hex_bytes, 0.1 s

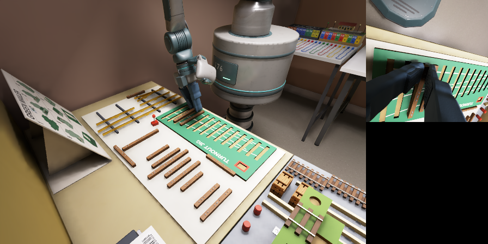R 46 415 640, 27 92 -27, 62 -38 -69, 8. Base. Camera 1126, -1 60 80, 100 2 0

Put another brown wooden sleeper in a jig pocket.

8017F880B800800800EFD800800800
